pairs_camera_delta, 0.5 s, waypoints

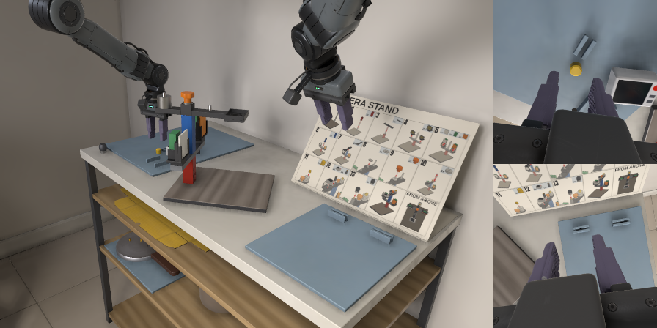R 197 -97 841, 35 65 68, 69 31 -65, 43. L -302 -97 1315, -4 92 40, 90 21 -38, 38. Base. Camera 511, 4 -92 -39

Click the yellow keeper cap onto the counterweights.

R: position x=+0 y=+0 z=+0 | L: position x=-1 y=+44 z=+17 rotation rx=-0.4 ry=-0.8 rz=-0.3 | base forward=+0 left=+0 turn_left=+0.0
